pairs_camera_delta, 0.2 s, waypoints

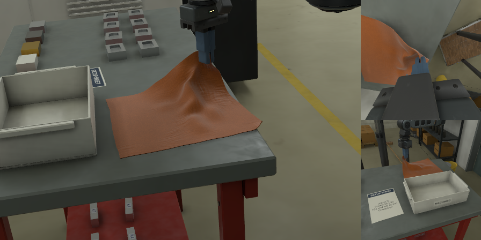R 58 -141 1225, 7 90 43, 78 -32 53, 2. Camera 1345, -8 -90 -42

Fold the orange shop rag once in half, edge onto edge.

position x=-42 y=-11 z=-20 rotation rx=+1.3 ry=+15.9 rz=+7.9 grip=-2
